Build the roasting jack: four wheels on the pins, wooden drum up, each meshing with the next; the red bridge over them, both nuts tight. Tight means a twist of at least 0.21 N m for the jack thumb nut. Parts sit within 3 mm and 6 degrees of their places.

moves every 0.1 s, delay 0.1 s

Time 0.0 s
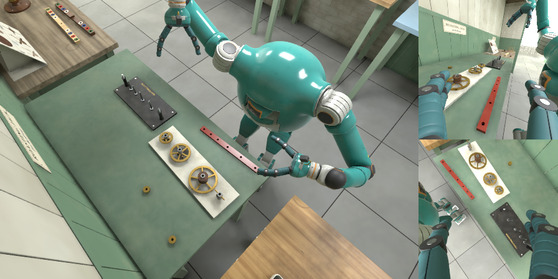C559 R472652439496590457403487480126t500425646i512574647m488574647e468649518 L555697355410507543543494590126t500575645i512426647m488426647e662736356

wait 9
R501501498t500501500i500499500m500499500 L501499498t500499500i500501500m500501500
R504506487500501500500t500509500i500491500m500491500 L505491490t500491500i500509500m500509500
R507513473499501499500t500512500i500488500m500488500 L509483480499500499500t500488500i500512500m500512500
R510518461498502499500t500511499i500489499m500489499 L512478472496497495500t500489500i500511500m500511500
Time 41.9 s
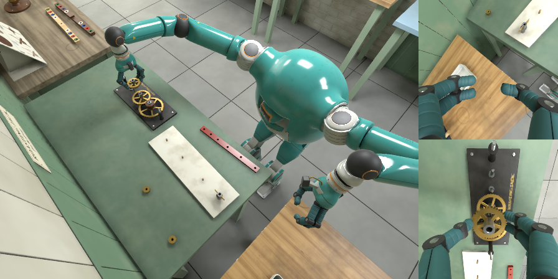C559 R411701451500600500569500572051t500466645i512534647m488535646e470662493 L566680298454585474512535593038t500528630i512473630m488473630e665649313

R489512517500503500500
R494514509e502500503
R498510503
R500502501
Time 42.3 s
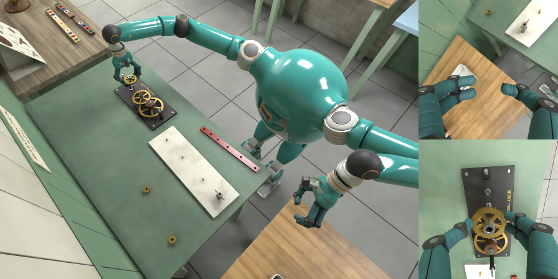C559 R406707457501600500572500570051t500466645i512534647m488535646e470663494 L566680298454585474512535593038t500528630i512473630m488473630e665649313

hold
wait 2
R499501500
R499503500
R499504500
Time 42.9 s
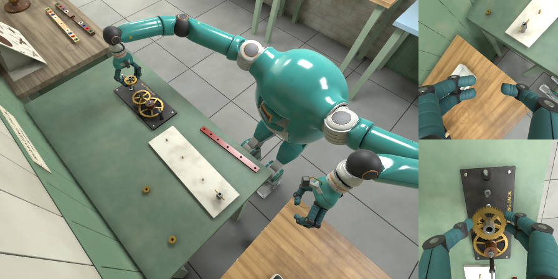C559 R406707458500600500572500570051t500466645i512534647m488535646e470663494 L566680298454585474512535593038t500528630i512473630m488473630e665649313

R499503500
R500503500
R500504500
R500504501
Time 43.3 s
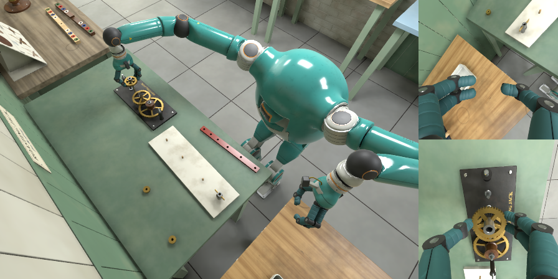C559 R406709457500600500572500570051t500466645i512534647m488535646e470663494 L566680298454585474512535593038t500528630i512473630m488473630e665649313

R500503500
R500503500
R500504500
hold
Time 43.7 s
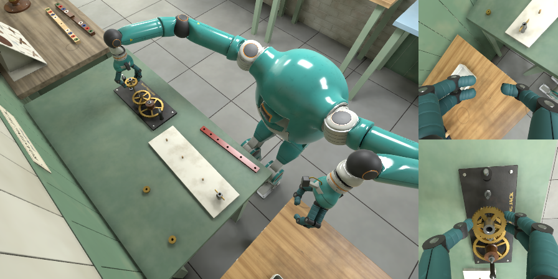C559 R406711458500600500572500570051t500466645i512534647m488535646e470664494 L566680298454585474512535593038t500528630i512473630m488473630e665649313

hold
hold
R500508500
R500517500
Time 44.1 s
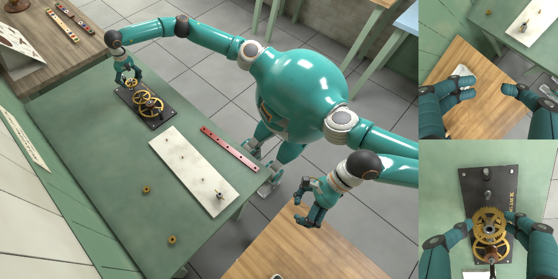C559 R406712458500600500572500570051t500466645i512534647m488535646e470664494 L566680298454585474512535593038t500528630i512473630m488473630e665649313

R500521500
R500520500
R500517500
R500513501
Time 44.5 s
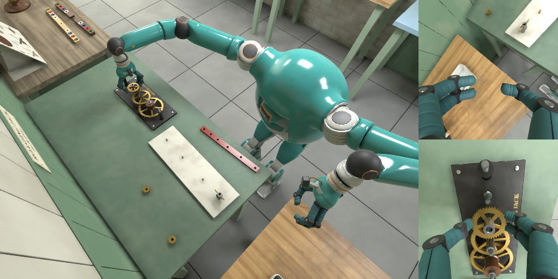C559 R406721458500600500572500570051t500466645i512534647m488535646e470667496 L566680298454585474512535593038t500528630i512473630m488473630e665649313

R500507500
hold
hold
R500500500500501500500t500510498i500492499m500491499
Rt500503500i500497500m500497500
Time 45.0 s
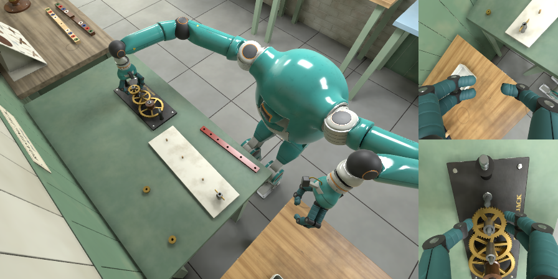C559 R406723458500600500572500570051t500466645i512534647m488535646e470668496 L566680298454585474512535593038t500528630i512473630m488473630e665649313

R500499500t500499500i500501500m500501500
Rt500498500i500502500m500502500
Rt500497500i500503500m500503500
R500497500t500496500i500504500m500504500
R500486500t500495500i500505500m500505500
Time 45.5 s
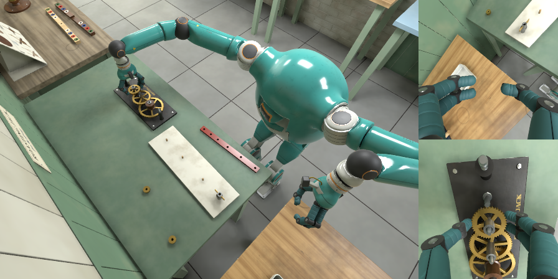C559 R406723458500600500572500569059t500462646i512537647m488538647e470667496 L566680298454585474512535593038t500528630i512473630m488473630e665649313

R500474499t500496500m500503500
R503462496499499501500m500501500
R508457490498499502500
R518466478497500505500
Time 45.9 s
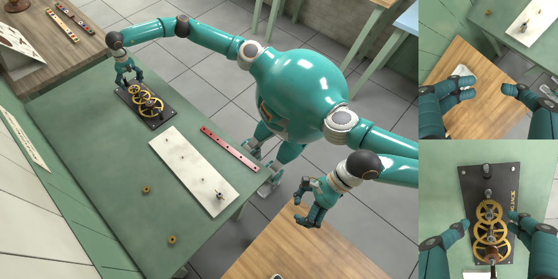C559 R408708456499600498572502570065t500459646i512540647m488541647e471663496 L566680298454585474512535593038t500528630i512473630m488473630e665649313

R527479465495501508500
R532490459492501509500
R534497458490500510500
R535500458490500511500
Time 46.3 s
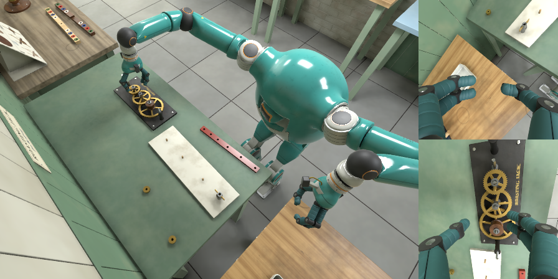C559 R419702441487599490571516568065t500458646i512541647m488541647e474660501 L566680298454585474512535593038t500528630i512473630m488473630e665649313

R535501457490501511500
R534501457490501511500
R534501457490500511500
R534500457490500510500e497499495
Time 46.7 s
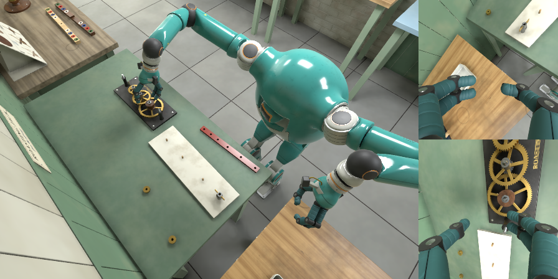C559 R434702423470592476567538564066t500458646i512541647m488541647e477659506 L566680298454585474512535593038t500528630i512473630m488473630e665649313

R535501457492500508500e491501486
R534501456493500506500
R533501456495500505500
R534501457496501503500
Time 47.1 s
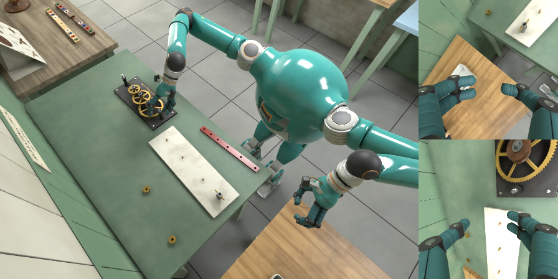C559 R451703402459584465561554558066t500458646i512541647m488541647e471661496 L566680298454585474512535593038t500528630i512473630m488473630e665649313

R534500457
R533500456
R533500456502500498500e487503439
R533500456504500495500
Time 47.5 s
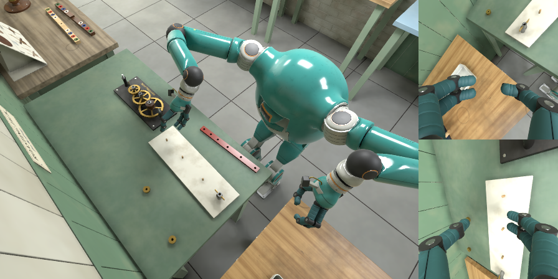C559 R464703385458583464561555557066t500458646i512541647m488541647e465665480 L566680298454585474512535593038t500528630i512473630m488473630e665649313

R533500456505500493500
R533501456506501492500
R533499456507501491500
R533500456508500489500
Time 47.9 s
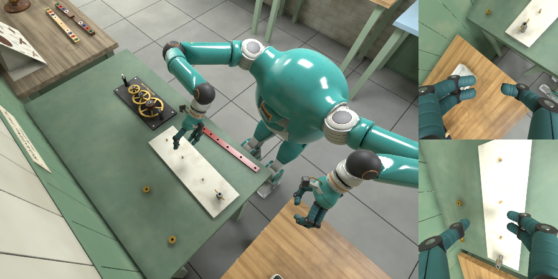C559 R479702367466590472567543560066t500458646i512541647m488541647e464665452 L566680298454585474512535593038t500528630i512473630m488473630e665649313

R533500456509500488500
R532500456509500488500
R532500456509500488500
R532501456508500489500
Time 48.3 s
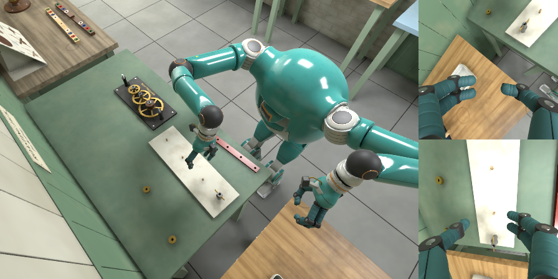C559 R493702348483598486573522565066t500458646i512541647m488541647e473664426 L566680298454585474512535593038t500528630i512473630m488473630e665649313

R531502458508501490500
R527505462507501491500
R523510468504500494500
R515515479502500496500
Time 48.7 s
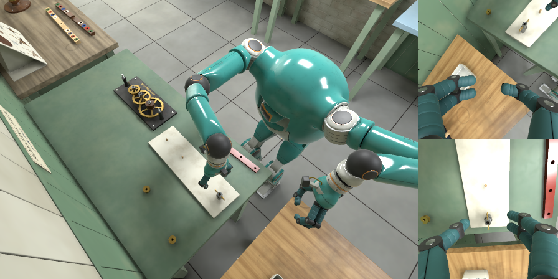C559 R507704331497600499575503566066t500458646i512541647m488541647e490664404 L566680298454585474512535593038t500528630i512473630m488473630e665649313

R508518488501500498500
R503512495
hold
R499500500
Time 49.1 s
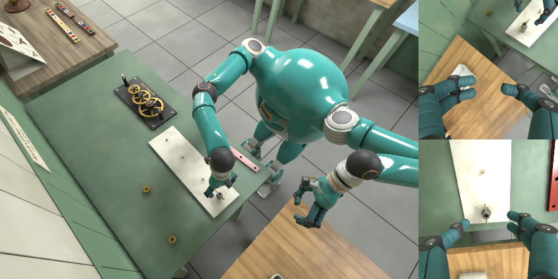C559 R511710326500600500575500566066t500458646i512541647m488541647e497666398 L566680298454585474512535593038t500528630i512473630m488473630e665649313

hold
R500500500
hold
R500505498t500508500i500492500m500492500
R499513494500501499500t500512500i500488500m500488500
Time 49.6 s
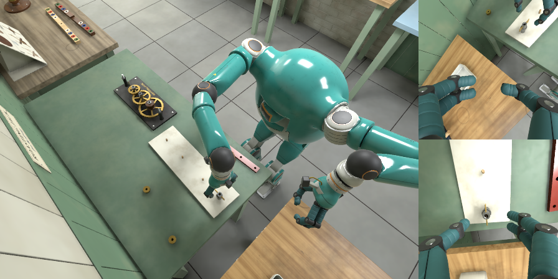C559 R510710326500600500575500566063t500460646i512539647m488539647e496667398 L566680298454585474512535593038t500528630i512473630m488473630e665649313

R499520493t500512500i500488500m500488500
R499523495t500512500i500488500m500488500
R499522498t500503499i500498499m500498499
R500517500t500507498i500495499m500495499
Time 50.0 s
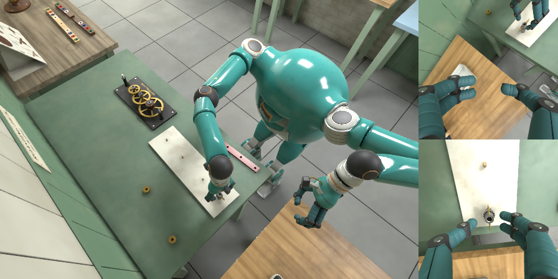C559 R510720324501600500576500565035t500474646i512526647m488526647e497671397 L566680298454585474512535593038t500528630i512473630m488473630e665649313

R501511500t500501500i500499500m500498500
Rt500505499i500496499m500496499
Rt500508498i500493499m500494499
Rt500499500i500500501m500501500
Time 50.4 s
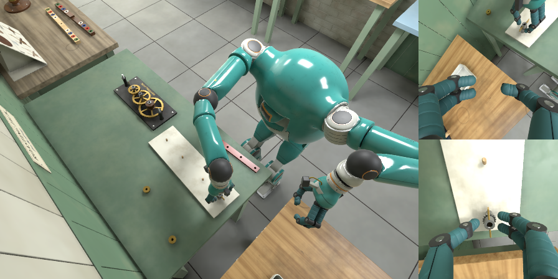C559 R510722324501600500576500565026t500479644i512522646m488522645e497673397 L566680298454585474512535593038t500528630i512473630m488473630e665649313

Rt500502500i500498500m500498500
Rt500501502i500497501m500497501
R499499500500500501500t500502501i500496500m500497501
Rt500503501i500496500m500497501
R500499500t500504500i500495500m500496500
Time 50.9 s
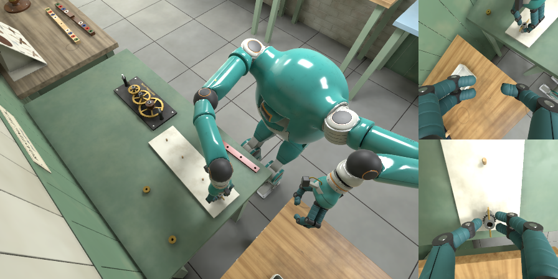C559 R510722324500600500576500565022t500481645i512519647m488520646e497673397 L566680298454585474512535593038t500528630i512473630m488473630e665649313

Rt500504500m500495500
Rt500505500i500496500m500495500
Rt500504500i500495500m500495500
Rt500505500i500495500m500495500
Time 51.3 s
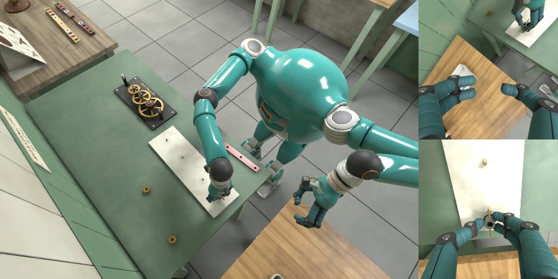C559 R510722324500600500576500565013t500485645i512515647m488515647e497673397 L566680298454585474512535593038t500528630i512473630m488473630e665649313

Rt500501500i500499500m500499500
Rt500505497i500497498m500497498
Rt500509496i500494497m500494497
Rt500511495i500492497m500492497
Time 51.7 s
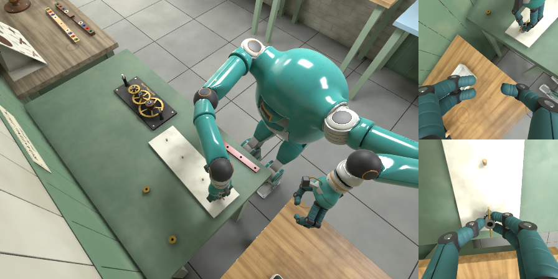C559 R510722324500600500576500565010t500487645i512513647m488514647e497673397 L566680298454585474512535593038t500528630i512473630m488473630e665649313

R500494500
R500484500i500492497m500492497
R500470500m500491497
R499459501
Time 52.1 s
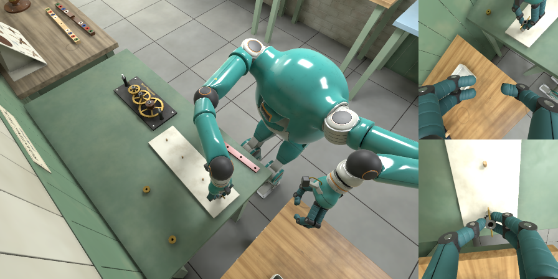C559 R510717324500600500576500565008t500488645i512513647m488514647e498671397 L566680298454585474512535593038t500528630i512473630m488473630e665649313

R494456508
R485460519500499500500
R476470529e473480528
R471484537e465480538
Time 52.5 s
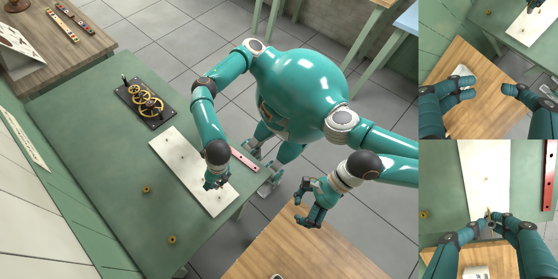C559 R504699331499600499575501566008t500488645i512513647m488513647e492659403 L566680298454585474512535593038t500528630i512473630m488473630e665649313

R468494541500500500500e464487542
R467498543e466496543
R467499543e470500542
R468500542
